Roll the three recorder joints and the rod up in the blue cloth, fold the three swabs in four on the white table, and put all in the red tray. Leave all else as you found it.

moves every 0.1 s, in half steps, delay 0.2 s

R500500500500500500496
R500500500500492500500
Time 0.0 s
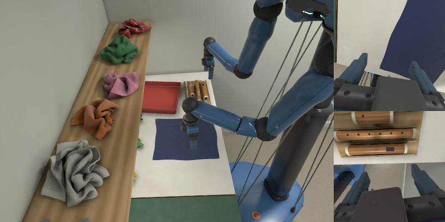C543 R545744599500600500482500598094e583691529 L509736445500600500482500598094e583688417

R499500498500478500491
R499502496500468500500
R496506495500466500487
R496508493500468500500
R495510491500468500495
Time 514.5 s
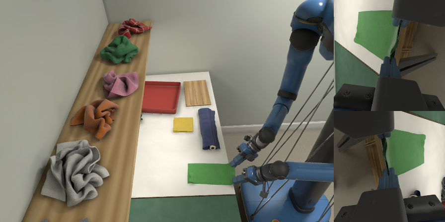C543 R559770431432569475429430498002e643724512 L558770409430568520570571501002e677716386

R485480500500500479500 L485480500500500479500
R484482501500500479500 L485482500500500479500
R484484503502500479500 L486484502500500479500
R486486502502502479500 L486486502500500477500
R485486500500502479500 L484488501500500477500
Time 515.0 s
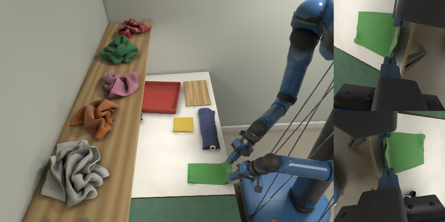C543 R554763432446581475417444498002e639725504 L553763410444581520582557501002e664721389

R485488500500500477500 L484488501501500477500
R484490501501500475500 L484490501501500475500
R484492501501500475500 L485490500501500475500
R488494501501500477500 L488492501501500475500
R494494502502500479500 L492494500500500477500
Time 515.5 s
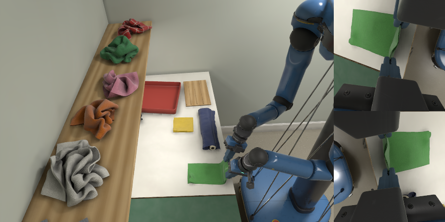C543 R550760432463590475408462499002e631725497 L549761410462590520592539501002e650725391

R498496501500500485500 L496496499500500487500
L500498500501500496500
hold
hold
hold
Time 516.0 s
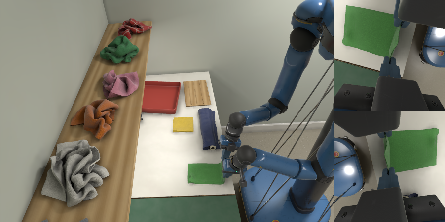C543 R548759432478594475403477498002e624725492 L547759410476595521597524502002e638726392

hold
hold
R499502498
hold
hold
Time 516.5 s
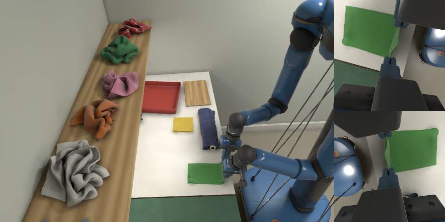C543 R548759432478594476403476498002e624724492 L547759410476595521597524502002e638726392

hold
B502500500
B508499500
B517498500
B525498500
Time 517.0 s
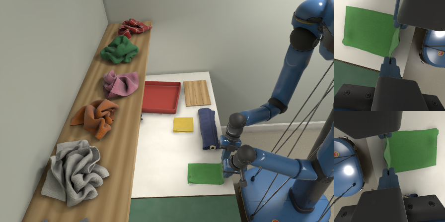C543 R548759432477594476403476498002e624724492 L547759410476595521597524502002e638726392

B530497500
B533496500
B534496500
B531497500
B526498500
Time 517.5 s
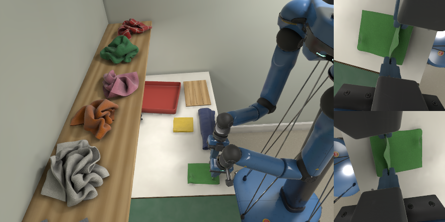C543 R532760433478594476403477498002e610724493 L531759411476595521597524502002e624726393

B519498500
B511499500
hold
hold
B500500500
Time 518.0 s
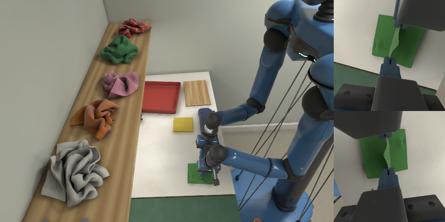C543 R521760434478594476403477498002e597724494 L520760412476595521597524501002e611726394

hold
hold
R494502500499500490500 L494504500501500489500
R494502502501500481500 L492504502501500481500
R490506503502500479500 L490504501500500477500
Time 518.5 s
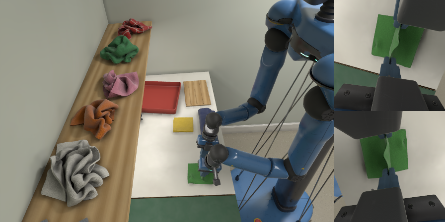C543 R521760434480595475402479498002e596724493 L520760412479595521598521502002e609726394

R488508501500500477500 L486508502500500477500
R484510503500500477500 L482510503500500477500
R482510503502500479500 L480512504500500477500
R484512503502500479500 L482512501500500477500
R484512503500500479500 L484512501500500477500
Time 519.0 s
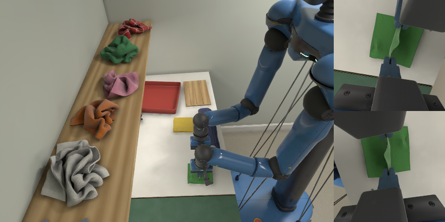C543 R518762435499597476400498498002e587722489 L516762413498598521600502502002e596725395

R486514502500500479500 L486514502500500479500
R486514502501500481500 L486516502501500483500
R488516501501500483500 L486516502501500483500
R488516501501500483500 L488516501501500483500
R488516501499500484500 L490516501501500483500
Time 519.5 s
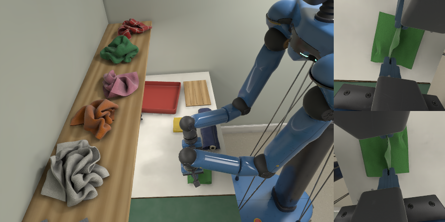C543 R513766435518595476402518498002e575718485 L512766413517596521598482502002e582721396

R490514501499500484500 L490514501499500484500
R492512500500500485500 L492512500500500485500
R492510500500500487500 L492510502500500487500
R494508502501500489500 L494508502500500487500
R496506501501500489500 L496506501499500490500
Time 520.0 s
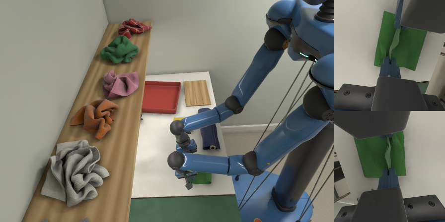C543 R510770435534591476406534498002e563711482 L509770414533592521594466501002e569716397

hold
hold
hold
hold
hold
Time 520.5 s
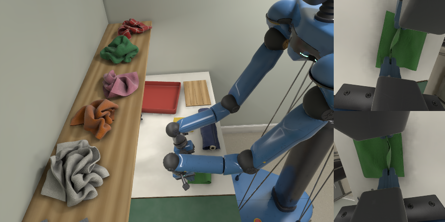C543 R510771436538589477408539498002e560709481 L508771414537590521592461501002e566714397

R500500500500500500511 L500500500500500500511
hold
hold
hold
hold
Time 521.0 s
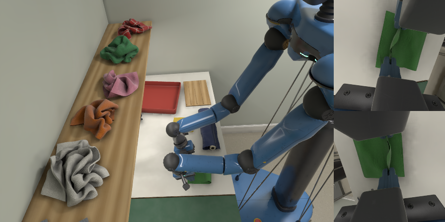C543 R510771436538589477408539498002e560709481 L508771414537590521592462501006e566714397

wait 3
R498498501 L498498499
R494498500 L494498500
R487498500 L487498500
R483496499 L483496499
R479492500499500504500 L479494500501500502500
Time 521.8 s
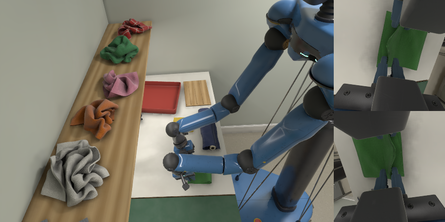C543 R509771436538589477408539498013e560709481 L507771414537590521592462501013e565714397

R477492500499500511500 L477492500501500510500
R475490499500500515500 L477490499500500515500
R477488499500500515500 L477488499499500517500
R479484500499500517504 L479484500499500519504
R484482503500500521500 L483482499499500519500
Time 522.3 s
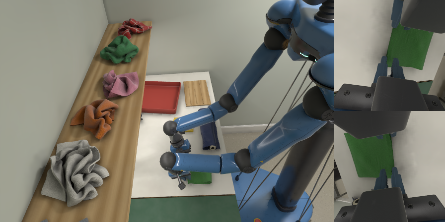C543 R503769435532592476405533498013e558707481 L502769414532592521594467501013e563712397

R487476506500502523508 L486476494500500521508
R488470508499502523500 L489472491500500523500
R488470508499500523504 L489470491500500523513
R490472507500498523500 L491470490499500523500
R492476509500500521505 L491474492499500523504
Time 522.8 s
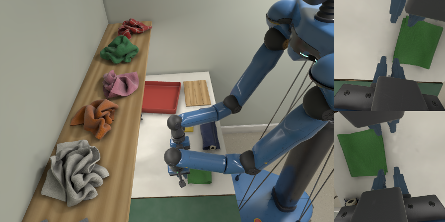C543 R498763437511596476401511499025e565713483 L496763412511597521599488501026e570716396

R495482506500500521500 L494482495500500521500
R499490502501500516500 L497490497501500516500
R500496500500500508500
R498498501
hold
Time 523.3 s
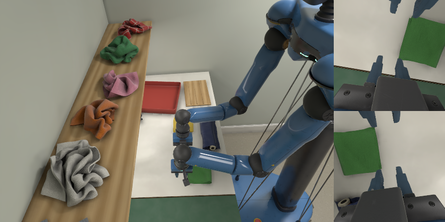C543 R497758438494597476400494499030e571716485 L495758411493598521600506501030e576719396

hold
hold
R508502498506500498509 L502498501
R515504494513500496518
R524506489515500495500
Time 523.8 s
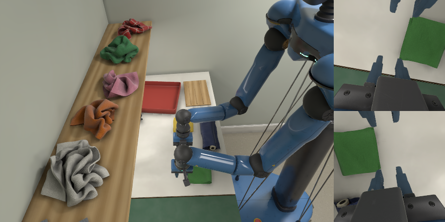C543 R496758438493597476400493499030e572716485 L495758410493598521600507501030e577719396

R531508485516500497527
R537510483516502497500
R539510484515502495526
R538512487515500495500
R535514485515500495500
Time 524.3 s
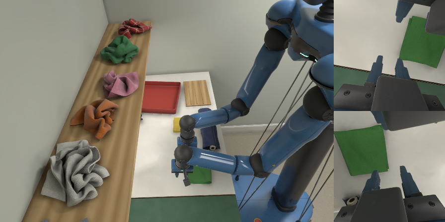C543 R503760435496599490400496498054e573716481 L495758411493598521600507501030e577719396

R534514488510500497500
R529514492
R527516494
R527518494
R522518496
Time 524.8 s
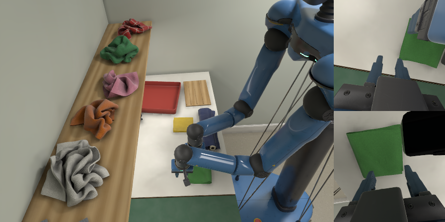C543 R513764431499600500400499499066e577717479 L495758411493598521600507501030e577719396

R516520497
R510522499
R504524499
R502522499
R500518500
